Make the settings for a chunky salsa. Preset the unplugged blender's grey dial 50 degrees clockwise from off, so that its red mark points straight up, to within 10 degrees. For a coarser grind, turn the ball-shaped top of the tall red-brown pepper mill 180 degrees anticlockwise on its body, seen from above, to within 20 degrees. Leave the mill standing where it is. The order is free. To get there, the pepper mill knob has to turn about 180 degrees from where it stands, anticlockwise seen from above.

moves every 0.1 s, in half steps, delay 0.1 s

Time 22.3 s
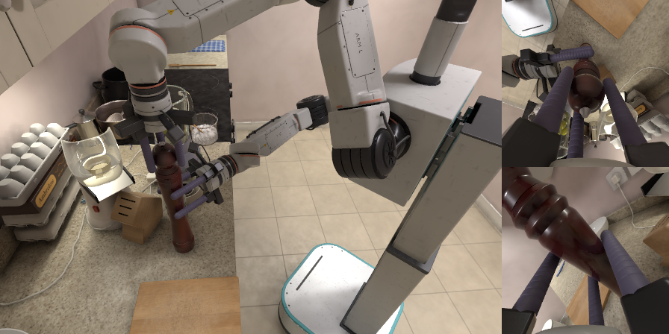C542 R455632360429499430430493571069e564640479 L457607366500600500435500424057e542522413

L504498500500500500500
hold
hold
R512496507500500500510 L504484500500500500528
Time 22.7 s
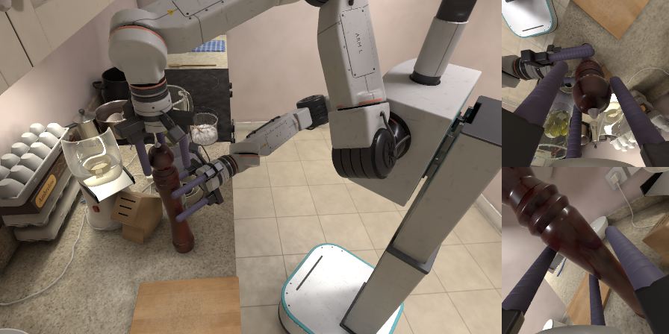C542 R455632360429500430430494571085e564639479 L457607366500600500435500424077e542522413

R527496523 L506462499
R543498539500500500505 L509438500500500500523
R558498554 L514418502
R566496561500500500510 L519412502
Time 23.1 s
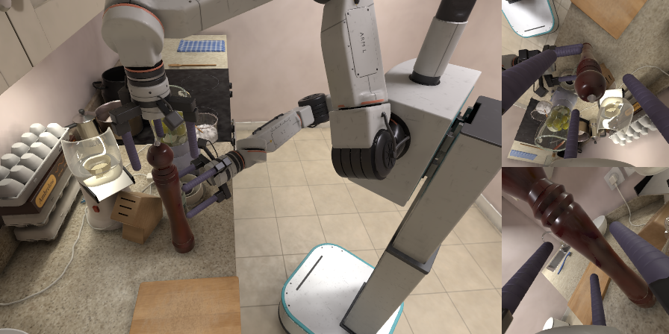C542 R463632368429500430430494571100e569642489 L458595366500600500435500424116e547520410

R567496563 L521414501
R559498556500498500506 L520426499
R549498545 L515442499
R532498529 L511462499
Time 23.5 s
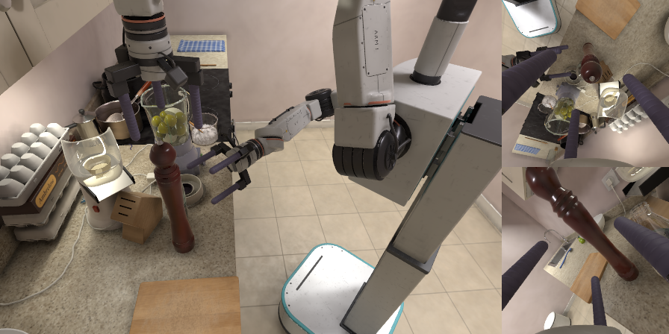C542 R476632380429500430430494571116e578644504 L462579366500600500435500424116e552517406

R514498511 L506484499
hold
R502498499
hold
